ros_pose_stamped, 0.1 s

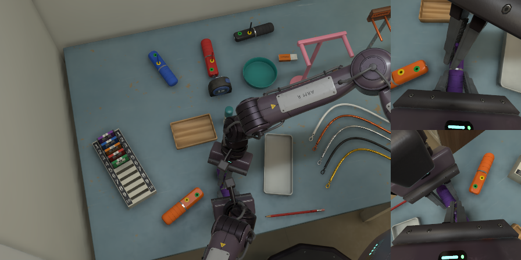R 512 -43 61, -14 45 -88, 96 29 0, 4. L 486 -31 19, 42 -39 -82, -69 -72 0, 34. Base. Camera 361 283 1326, 23 -30 -93, -80 -60 0
right_pose: {position: {x: 0.5119, y: -0.0427, z: 0.0607}, orientation: {x: -0.578, y: -0.779, z: -0.144, w: 0.194}}
right_gripper: {position: 0.0042}
left_pose: {position: {x: 0.4858, y: -0.0308, z: 0.0187}, orientation: {x: 0.885, y: -0.355, z: 0.281, w: 0.111}}
left_gripper: {position: 0.0338}
base: {forward: 0.0000, left: 0.0000, turn_left: 0.000}

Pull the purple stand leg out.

right_pose: {position: {x: 0.5121, y: -0.0437, z: 0.0647}, orientation: {x: -0.579, y: -0.779, z: -0.144, w: 0.195}}
right_gripper: {position: 0.0000}
left_pose: {position: {x: 0.4855, y: -0.0307, z: 0.0161}, orientation: {x: 0.885, y: -0.356, z: 0.280, w: 0.111}}
left_gripper: {position: 0.0239}
